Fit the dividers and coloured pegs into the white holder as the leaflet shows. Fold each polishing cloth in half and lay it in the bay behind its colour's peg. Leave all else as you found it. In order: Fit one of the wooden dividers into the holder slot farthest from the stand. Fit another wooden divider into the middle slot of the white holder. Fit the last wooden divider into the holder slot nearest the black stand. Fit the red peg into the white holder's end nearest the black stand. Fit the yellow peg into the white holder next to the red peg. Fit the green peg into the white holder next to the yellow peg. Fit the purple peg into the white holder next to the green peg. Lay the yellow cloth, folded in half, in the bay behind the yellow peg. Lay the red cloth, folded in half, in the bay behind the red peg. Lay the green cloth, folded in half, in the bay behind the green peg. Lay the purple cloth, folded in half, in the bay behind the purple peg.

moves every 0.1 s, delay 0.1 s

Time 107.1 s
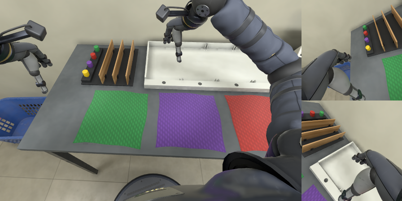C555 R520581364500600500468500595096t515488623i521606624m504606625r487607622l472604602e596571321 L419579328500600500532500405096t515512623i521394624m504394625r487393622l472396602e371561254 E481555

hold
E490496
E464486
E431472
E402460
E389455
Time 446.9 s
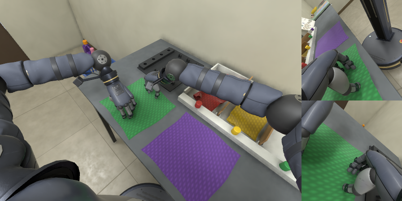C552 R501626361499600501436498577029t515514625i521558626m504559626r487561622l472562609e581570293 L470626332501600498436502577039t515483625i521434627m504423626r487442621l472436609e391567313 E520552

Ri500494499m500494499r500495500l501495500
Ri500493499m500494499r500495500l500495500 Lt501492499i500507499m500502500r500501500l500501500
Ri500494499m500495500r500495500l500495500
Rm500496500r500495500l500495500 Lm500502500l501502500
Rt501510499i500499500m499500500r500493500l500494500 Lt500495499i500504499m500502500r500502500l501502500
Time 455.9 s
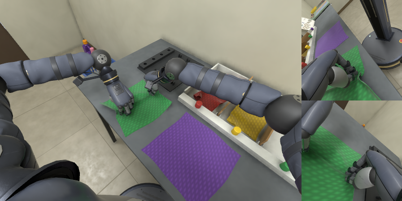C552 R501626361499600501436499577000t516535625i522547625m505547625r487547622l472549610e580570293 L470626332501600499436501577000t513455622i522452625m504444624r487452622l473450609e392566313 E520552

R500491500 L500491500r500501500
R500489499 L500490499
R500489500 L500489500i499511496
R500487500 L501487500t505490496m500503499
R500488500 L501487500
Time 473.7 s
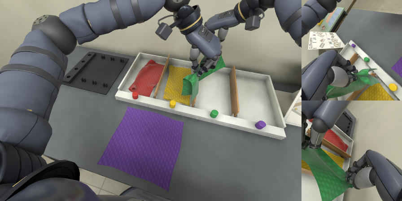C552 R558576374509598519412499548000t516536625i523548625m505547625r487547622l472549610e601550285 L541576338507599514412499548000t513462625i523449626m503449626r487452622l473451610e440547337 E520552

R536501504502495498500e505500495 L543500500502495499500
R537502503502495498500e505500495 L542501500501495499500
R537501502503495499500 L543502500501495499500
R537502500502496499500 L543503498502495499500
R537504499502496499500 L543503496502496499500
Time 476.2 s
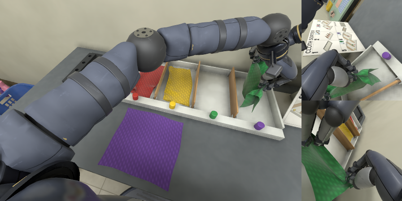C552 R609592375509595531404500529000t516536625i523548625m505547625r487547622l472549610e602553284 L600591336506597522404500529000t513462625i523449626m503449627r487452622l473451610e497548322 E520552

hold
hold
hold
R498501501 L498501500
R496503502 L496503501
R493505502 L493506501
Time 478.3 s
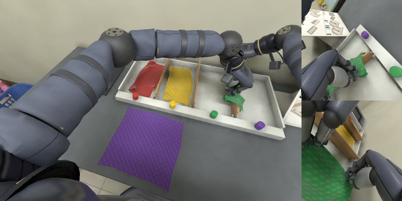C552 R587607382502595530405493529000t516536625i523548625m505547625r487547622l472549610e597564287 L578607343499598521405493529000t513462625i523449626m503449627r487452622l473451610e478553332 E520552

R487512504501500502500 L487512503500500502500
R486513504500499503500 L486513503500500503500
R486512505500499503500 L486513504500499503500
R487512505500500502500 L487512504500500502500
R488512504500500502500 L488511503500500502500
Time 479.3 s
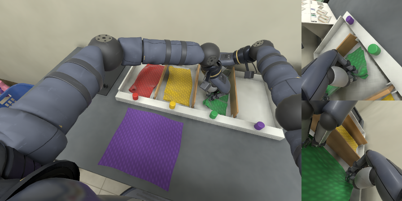C552 R573620386495595530405486528000t516536625i523548625m505547625r487547622l472549610e585568292 L564620347492597521405486529000t513462625i523449626m503449627r487452622l473451610e469558335 E520552

R497503501 L496503500
R497501501 L497502501
hold
hold
hold
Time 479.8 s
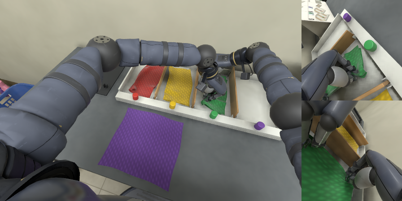C552 R572621386494595530405485528000t516536625i523548625m505547625r487547622l472549610e582568293 L562622348491597521405485529000t513462625i523449626m503449627r487452622l473451610e467559335 E520552

Rt501517494i497493497m500497498r500502500l500501500 Lt504481494i497511496m501505497r500499500l499499500
Rt500507497i498503500m499506500r500508500l499506500 Lt503493497i498500499m501497498r499492500l498493500
Rt499495499i500514502m499513501r499518500l499515501 Lt503506499i499488500m501487500r500487500l498485501
Rt500491499i500514500m500516500r500515500l500516500 Lt503511499i499484500m501487499r500486500l499484500
R500500500t501490500i500520499m500515500r501508499 Lt503513500i499488498m501487500r501491499l501489500
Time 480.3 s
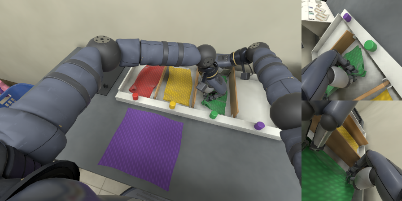C552 R572622387494595530405485528003t515535624i521552626m504555625r487558622l471559610e582568293 L562622348491597521405485529004t514463624i521445626m504442626r487443622l471441610e467559335 E520552

Ri500512499r501506500l501506499 Lt500509500i500490499m500494499r500492499l501494499
Rt500498500i500507499l500504499 L499500500t500503500i500496500l501496499
Ri500501500l500503500
hold
Li500501500
Rm500502500
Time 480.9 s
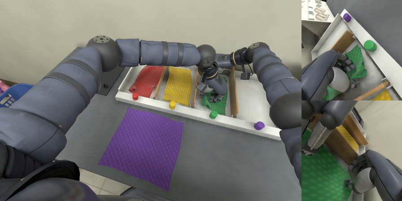C552 R572622387494595530405485528025t515527624i521567625m504566625r488567622l472569609e582568293 L562622348491597521405485529025t515473624i521433625m504433625r487433621l472431609e467559335 E520552

hold
Rm500502501
Rm500502501r500501500 L500499500i500499500
R499498500 L500497500
R499495500t500499500i500501500m500502500r500502500l500501500 L500495500t500501500m500499500r500499500l500499500
R500492500 L500492499
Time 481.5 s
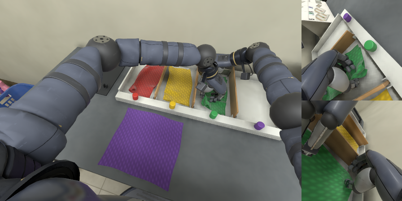C552 R571621387494595530405485528025t515527624i521567625m504567626r488567622l472569609e582568293 L562621348491597521405485529025t515473624i521433625m504433625r487433621l472431609e467559335 E520552

R500490500t500498500i500502500m500503500r500502500l500502500 L500489499t500502500i500499500m500498500r500498500l500498500
R500487499m500501500 L500487499
R500484498500500499500t500498501i500502501m500501500r500502500l500502500 L500485499500500499500t500502500i500498500m500498500r500498500l500498500
R501481498500500498500 L500481498
R500479498499500498500t500498500i500501500m500501500l500502500 L500479498499500498500t500502500i500498500m500498500r500498500l500498500
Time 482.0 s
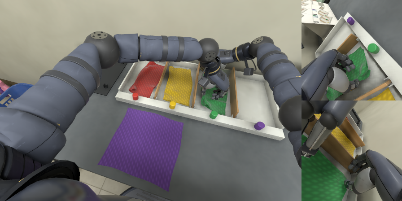C552 R571615386494595530405485528030t515525624i521569625m504570626r488570622l472571609e587568291 L562615347491597521405485529029t515475624i521432625m504431625r487430621l472429609e466556335 E520552

R500479498499500498500 L500480498499500497500t500501500e495490502
R500483498499500498500i500501500r500501500e504496499 L500483498t500501500e496490501
R500488498i500501500e507492497 L500488499499500499500i500499500e497493501
R500494499500500499500e505494499 L500494499499500499500
Re502498499 L500497500
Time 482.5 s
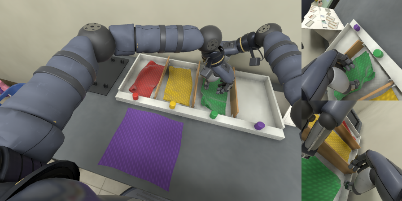C552 R571606385497596529405489528033t515523624i521571626m504571626r488571622l472573609e591564290 L562605346495598520405489529032t515477624i521430625m504429625r487428621l472427609e465551336 E520552

R499500500
hold
hold
B496500500
B484500500
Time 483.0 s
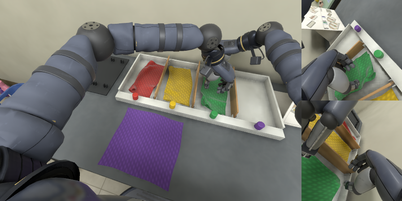C552 R572605385498596529405490529033t515523624i521571625m504571626r488572622l472573609e592563290 L562605346495598519405490529033t515477624i521429625m504429625r487428621l472427609e464551336 E520552

B468500500
B455500500
B449500500
B448500500
B454500500
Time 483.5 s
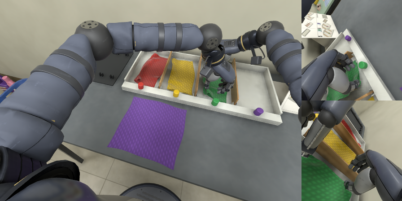C552 R571605384498596529405490529033t515523624i521571625m504571626r488572622l472573609e593564290 L562605345495598519405490529033t515477624i521429625m504429625r487428621l472427609e464550337 E520552

B467500500
B484500500
hold
hold
hold
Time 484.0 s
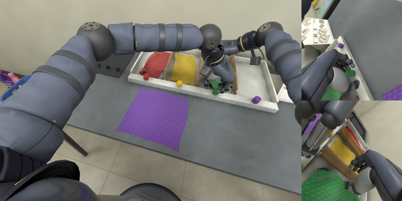C552 R572605385498596529405490529033t515523624i521571625m504571626r488572622l472573609e591563289 L562605346495598519405490529033t515477624i521429625m504429625r487428621l472427609e464551335 E520552

hold
hold
hold
R500500498 L495500501l501499500
R499498494499500500500t500499500i500501500m500501500r500501500l501501500 L489498502499500500500t500501500i500499500m500499500r500499500
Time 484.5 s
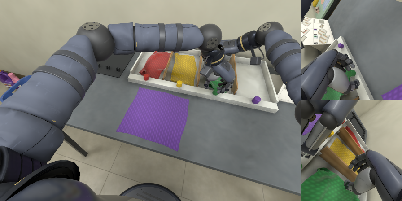C552 R572605385498596529405490529033t515523624i521571625m504571626r488572622l472573609e591563289 L562605346495598519405490529033t515477624i521429625m504429625r487428621l472427609e464551336 E520552

R499497489498500500500 L480497504498500499500
R498496486498500499500t500498500i500502500m500502500l500502500 L473497506497500499500t500502500i500499500m500498500r500498500l500498500
R498495482497500499500r500501500 L465497507497500499500i500499500
R498494479496500499500r500502500l500502500 L460496507496500499500t500502500i500499500e460501502
R498494477496499499500i500501500m500501500r500501500 L458495508496499499500i500499500m500499500l500499500e459501500
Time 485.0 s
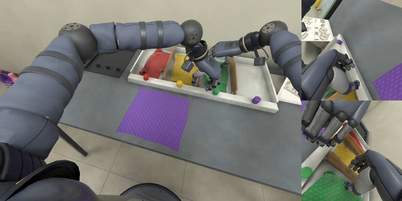C552 R571603378500597525405492529036t515521624i521573625m504573626r488573622l472575609e599565285 L548603349497599515405492529036t515479624i521428625m504427625r487427621l473425609e452552337 E520552

R496494476496499500500t500499501i500501500r500501500 L459496508496499499500i500499500r500499500l500499500e462502498
R494496473496500500500 L463498507496500499500t500501500i500499500e466503496
R492497471497500499500t500499500 L469499506497500499500
R489499467497500499500 L476501504498500499500
R486500464496500500500 L481503502498501500500
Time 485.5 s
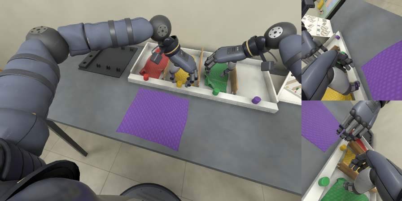C552 R568601363501598519404496529038t515520625i521574625m504574626r488574622l473576609e610567276 L529602353500600509404497529038t515480624i521426625m504426625r487426621l473424609e432553336 E520552

R484501462496500500500e518501480 L484505502498501500500
R483502462497500500500e517499481 L485505502498500500500
R482502461497500500500 L486504502498500500500
R482501461497499500500 L486504502498501500500
R481502462497499499500 L487505502498501499500
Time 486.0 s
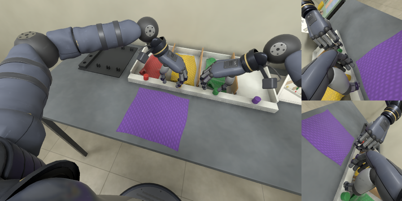C552 R559602342502599514404498529039t514520624i521574625m504574626r488574622l473576609e620568265 L520604354500600506405498530039t515480624i521426625m504426625r487426621l473424609e425556334 E520552

R479504464497500500500 L488507501
R474505468497501500500 L491507501498500500500
R471506472497501500500 L493507501498501500500
R467508476497501501500e496502505 L495508500
R465509478497501501500e494502508 L497508499499501500500
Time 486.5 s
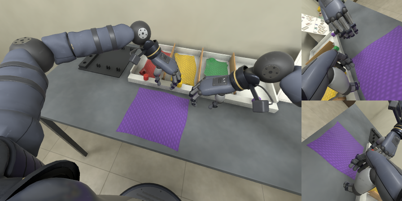C552 R545604324503600509405500530039t514520624i521574625m504574626r488574622l473576609e623569260 L515608354501600502405500531039t515480624i521426625m504426625r487426621l473424609e420558332 E520552

R463508478497501501500e492503511 L498508499499501500500
R463509479 L498509499498501500500
R463510482498501501500 L498510499
R464512485498501501500 L498510500499501500500
R464514490498501501500 L498511500e501503500
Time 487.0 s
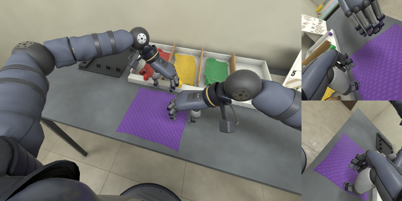C552 R525610313502600504405500532039t514520624i521574625m504574626r488574622l473576609e618572266 L514613353501600500406501533039t515480624i521426625m504426625r487426621l473424609e420561332 E520552

R463516495498500501500 L499513499e501504500
R462518500498500501500 L500514499e499504499
R464519502499501502500 L500515500
R469518503 L500514500
R475517503 L499513499
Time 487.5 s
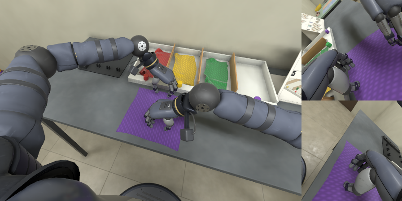C552 R506619311500600501406499533039t514520624i521574625m504574626r488574622l473576609e605579277 L513620353501600499406501533039t515480624i521426625m504426625r487426621l473424609e420564331 E520552

R482514502499500500500 L500511499
R489512501 L500510500
R495509501 L500508500
R499506500 L500506500
R501504500 L500504500
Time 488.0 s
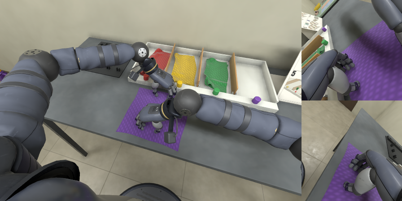C552 R498626312500600500406500533039t514520624i521574625m504574626r488574622l473576609e597584280 L513626353501600499406501533039t515480624i521426625m504426625r487426621l473424609e420567331 E520552

R501503500 L500503500
hold
hold
R500501500500500501500t501500500m500501500
R500502500t501504500i500496500m500496500r500495500l500497500 Lt500496500i500504500m500504500r501504500l500505500
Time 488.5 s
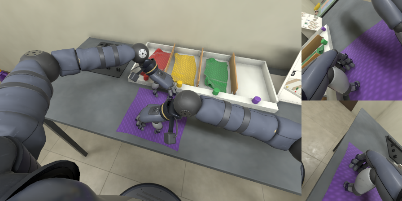C552 R499627313500600500406499533039t514520624i521574625m504574625r488574622l473576609e597584280 L513627354501600500406501533039t515480624i521426625m504426625r487426621l473424609e421567331 E520552

Rt501505500i500495500m500495500l500496500 Li500505500r501505500l500506500
Ri500495500m500495500r500494500 Lt500496500i500505500m500505500
R500502500i500495500m500494500r500494500l500496500 L499502500t500496500i500506499m500505500r500505500l500505500
Rt500505500i500495500m500495500r500494500l500496500 Li500507499r500504500l500505500
Rt500505500i500495500m500494500r500494500l500495500 Lt500496500m500505500r500505500l500505500
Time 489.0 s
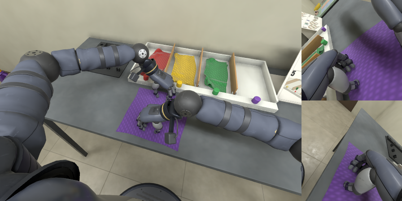C552 R499627313499600500406499533031t515521624i521567626m504567626r488567622l473571609e597584280 L513627353501600500406501533030t515476624i521430625m504433625r488432621l472431609e421567331 E520552

Rt501506500i500494500m500494500r500494500l500495500 Li500504500m500505500r500505500l500505500
Rt501501500i500494500m500494500r500494500l500495500 Lt501496500i500503500m500505500r500504500l500505500
Ri500494500m500494500r500494500l500494500 Lt501495500i500503500m500505500r500505500l500505500
Ri500494500m500494500r500494500l500494500 Li500504500m500505500r500505500l500505500
Ri500494500m500494500r500494500l500494500 Lt500494500m500505500l500505500
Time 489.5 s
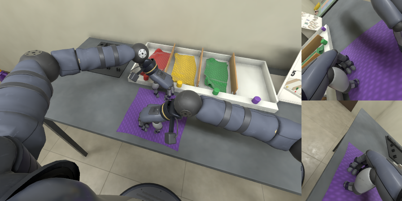C552 R499627313499600500406499533023t514520625i521559626m504558626r488557622l472563610e597584280 L513627354501600500406501533020t515474625i521437625m504440625r488439621l472439609e421567331 E520552

Ri500493500m500494500r500494500l500494500 Lt500493500i500504501m500505500r500505500l500505500
Ri500492499m500494499r500494499l500494500 Li500504500m500505500r500505500l500505500
Ri500491498m500494499r500494499l500494500 Lt500497499i500505500m500505500r500505500l500505500
R501503499500500500500t500507499i500494498m500499499l500492500 Li500506500m500505500r500505500l501505500
Rt501512498i499494498m500499499 Li500505500m500505500r500505500l501505500
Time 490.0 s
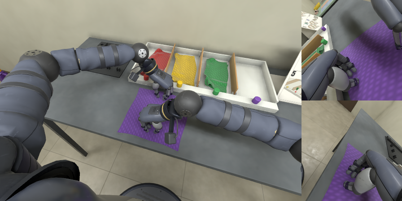C552 R499627313499600500406499533013t515521625i521550626m504549625r488548621l472554610e597585280 L513626354501600500406501533012t515472625i521443625m504447625r488446622l472447609e421567331 E520552

R501502500t501515497i499495498m500499499 Li500506500m500505500r500505500
Li500506499m500504500r500505500
Rt501510498i500497499m500498500 Li500506499
Lt501494499i499503499m500502499
Ri500498499m500498500 Lt501489498i499503499m501503498
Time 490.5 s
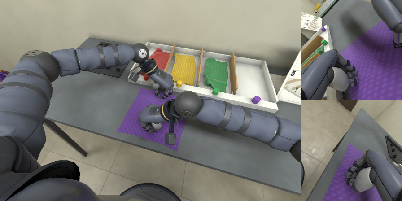C552 R499627313499600501406499533000t515534622i521546624m504548624r488547621l472549610e597585280 L513626353501600500406501533004t515470624i521452625m504452626r488453622l473451609e421567331 E520552

Rt500504500i500497499 Lt501488497i499503498m501504498
Rm500498500 Li500502499
Rt500505499 Li500503499
Rt500506499i499496499m501498500 Lt501495499
hold
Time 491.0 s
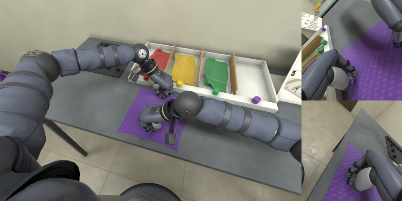C552 R499627313499600500406499533000t515535623i521546624m504545624r488547621l472549610e597585280 L513627353501600500406501533000t515463623i521452625m505454625r488453622l473451609e421567331 E520552

Lt501495499
Lt501494498
Li500504498
Rt501506498
R500499500 L500499500
R501498500i500497499l500501500 L500498500t501495499i499504499r500499500
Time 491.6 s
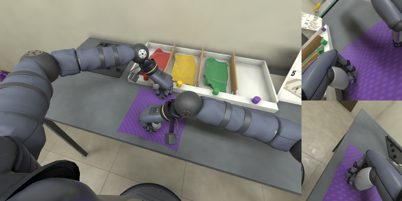C552 R499627312499600500406499533000t515535623i520545624m505545624r488547621l472549610e597585280 L513627353501600500406501533000t515462623i521452624m505454625r488453622l473451609e421567331 E520552

R501498500t501500500i501506502m499508502r499508502l499506501 L501498500t500502500i500496501m499493501r499492501l498493502
Rt500488501i501519503m499522502r499518502l498520502 L501498500t500514501i501480503m499481502r499479502l497481502
Rt500480501i501531502m499531502r500527501l499527500 Lt500522501i501470502m500473501r499468501l499473501
Rt500481501i500526501m500524500r500525499l502526498 Lt500521501i499474500m500472500r500478499l501476499
Rt500488500i500519499m500515499r501516499 Li499485498m500483499r501490498
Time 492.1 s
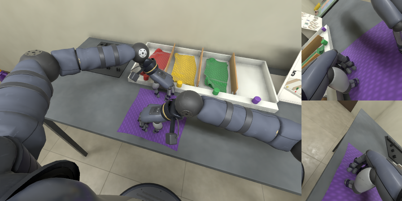C552 R499626312499600500406499533030t515522624i522566627m504569627r487568623l470570611e598584279 L513626353501600499406501533030t515477624i522431627m504433626r487429623l470430611e421567331 E520552

Rm500507499r500508499l502508499 Lr501495499l502492498
Lm500498500
Li500499500
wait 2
R500501500 L500501499
R500502500 L500502499
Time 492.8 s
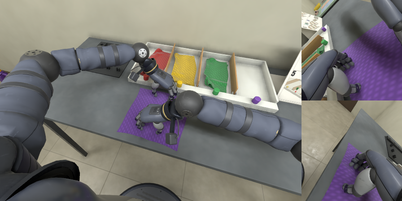C552 R499626312499600500406499533050t515514624i521579626m504579626r487580622l473582609e598584279 L513626353501600499406501533050t515486624i521421625m504421625r488420622l473418609e421567331 E520552

R500503500 L500503500
R500503500 L500503500
hold
hold
Rt500506501i500494500m500495500r500495500l500496500 Lt500495500i500505500m500505500r500505500l500506500
hold
